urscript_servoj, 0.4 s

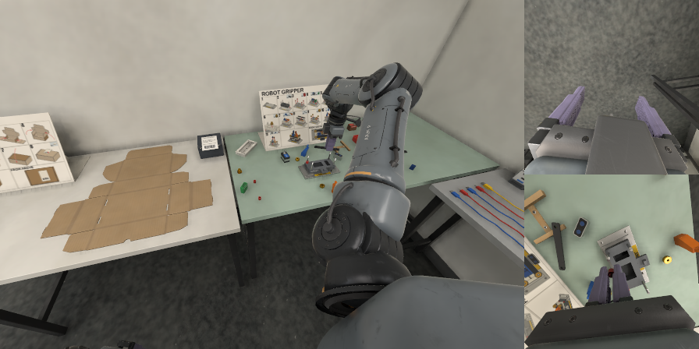R joints 39 123 -97 61 -52 46 38, -59 -849 912, 0 0 -100, -9 100 0, 11. L joints 27 -12 -37 83 18 -113 22, 487 -49 775, 0 0 -100, 0 -100 0, 94. Torso joints 310. Base. Head -84 44. Camera 168 -82 1448, 7 -72 -69, -99 -10 0
servoj([0.6787, 2.1457, -1.6899, 1.0685, -0.9039, 0.8058, 0.6588]) # right
rq_move(225) # right
servoj([0.4758, -0.2181, -0.6463, 1.4547, 0.3150, -1.9786, 0.3772]) # left
rq_move(0) # left
set_torso([0.310])
set_base([0.000, 0.000, 0.0000])
set_head([-1.4663, 0.7664])

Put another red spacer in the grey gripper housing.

servoj([0.7069, 2.1265, -1.7480, 1.0300, -0.8776, 0.8167, 0.6457]) # right
rq_move(255) # right
servoj([0.4762, -0.2178, -0.6471, 1.4542, 0.3149, -1.9786, 0.3778]) # left
set_base([0.000, 0.000, 0.0001])
